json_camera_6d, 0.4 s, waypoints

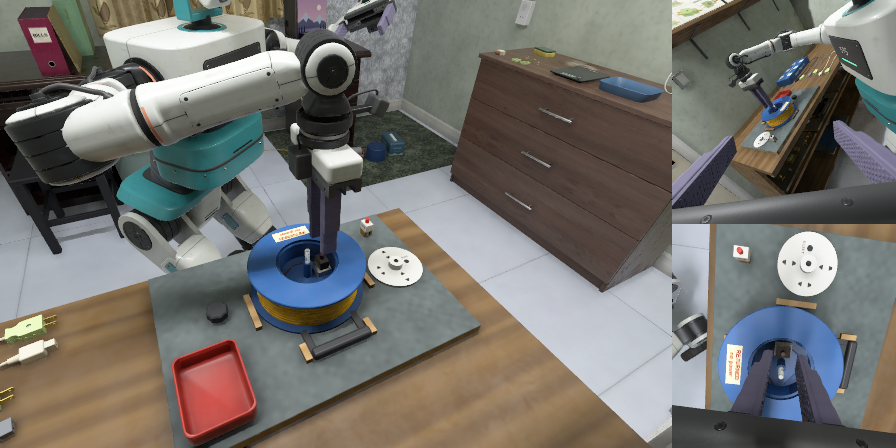R -21 21 576, -3 78 62, 44 57 -69, 31. L 52 -473 936, -28 77 -57, -85 7 52, 128. Base. Camera 1282, 4 -78 -62
{"right": {"position": [-0.021, 0.021, 0.576], "rotation": [0.898, -0.250, 0.363, 0.440, 0.570, -0.694], "gripper": 0.031}, "left": {"position": [0.052, -0.473, 0.936], "rotation": [-0.445, -0.634, -0.633, -0.849, 0.075, 0.522], "gripper": 0.128}, "base": [0.000, 0.000, 0.000]}

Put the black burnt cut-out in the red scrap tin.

{"right": {"position": [-0.024, 0.055, 0.605], "rotation": [0.886, -0.255, 0.387, 0.461, 0.572, -0.678], "gripper": 0.031}, "left": {"position": [0.052, -0.473, 0.936], "rotation": [-0.445, -0.633, -0.633, -0.849, 0.075, 0.522], "gripper": 0.128}, "base": [0.000, 0.000, 0.000]}
